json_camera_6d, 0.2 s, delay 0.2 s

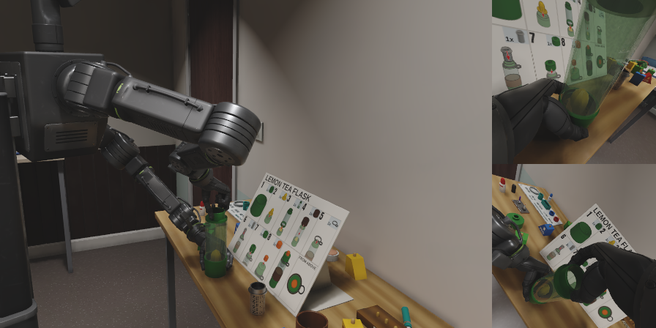R -87 133 1114, -1 97 25, 74 -16 65, 36, tips -6 15 102, 22 61 105, 8 67 105, -8 35 48, -18 34 44. L -88 294 1150, 8 76 -64, -99 0 -12, 55, tips 9 -6 104, 21 -73 106, 6 -74 106, -8 -36 47, -19 -36 43. Base. Camera 586, 2 -97 -24
{"right": {"position": [-0.087, 0.133, 1.114], "rotation": [-0.672, -0.194, 0.714, 0.740, -0.159, 0.653], "gripper": 0.036, "thumb": [-0.006, 0.015, 0.102], "index": [0.022, 0.061, 0.105], "middle": [0.008, 0.067, 0.105], "ring": [-0.008, 0.035, 0.048], "little": [-0.018, 0.034, 0.044]}, "left": {"position": [-0.088, 0.294, 1.150], "rotation": [0.094, -0.647, -0.757, -0.992, -0.002, -0.122], "gripper": 0.055, "thumb": [0.009, -0.006, 0.104], "index": [0.021, -0.073, 0.106], "middle": [0.006, -0.074, 0.106], "ring": [-0.008, -0.036, 0.047], "little": [-0.019, -0.036, 0.043]}, "base": [0.000, 0.000, 0.000]}

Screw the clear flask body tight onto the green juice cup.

{"right": {"position": [-0.087, 0.133, 1.113], "rotation": [-0.780, -0.168, 0.602, 0.625, -0.179, 0.760], "gripper": 0.024, "thumb": [0.025, 0.046, 0.094], "index": [0.018, 0.050, 0.102], "middle": [0.005, 0.050, 0.100], "ring": [-0.009, 0.036, 0.047], "little": [-0.018, 0.035, 0.043]}, "left": {"position": [-0.088, 0.294, 1.149], "rotation": [0.095, -0.646, -0.757, -0.992, 0.002, -0.126], "gripper": 0.040, "thumb": [0.018, -0.036, 0.099], "index": [0.018, -0.057, 0.104], "middle": [0.005, -0.057, 0.102], "ring": [-0.008, -0.035, 0.047], "little": [-0.018, -0.036, 0.043]}, "base": [0.000, 0.000, 0.000]}
